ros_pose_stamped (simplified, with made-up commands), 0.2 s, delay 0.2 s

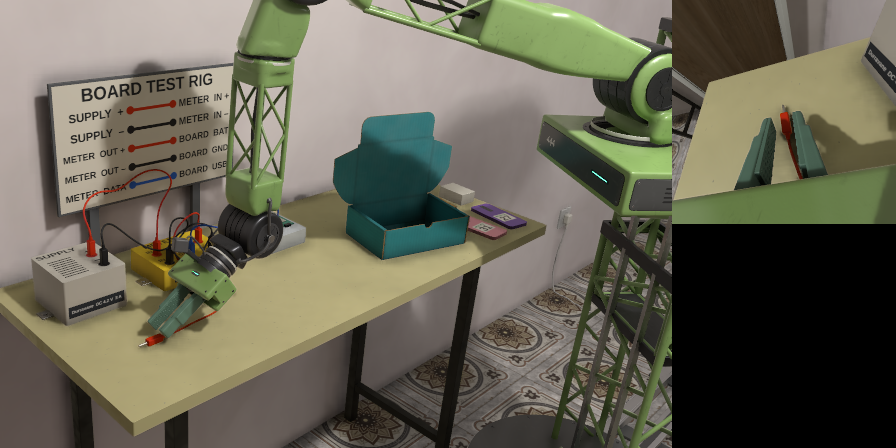R 952 187 821, 66 50 -56, 60 -80 0, 23. Base. Camera 879 1272 1502, -18 -90 -40, -98 16 8
pose: {position: {x: 0.9516, y: 0.1873, z: 0.8213}, orientation: {x: -0.836, y: -0.280, z: -0.447, w: 0.151}}
gripper: {position: 0.0233}
base: {forward: 0.0000, left: 0.0000, turn_left: 0.000}

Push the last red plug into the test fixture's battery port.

pose: {position: {x: 0.9581, y: 0.1927, z: 0.8089}, orientation: {x: -0.837, y: -0.277, z: -0.447, w: 0.149}}
gripper: {position: 0.0003}
base: {forward: 0.0000, left: 0.0001, turn_left: 0.000}
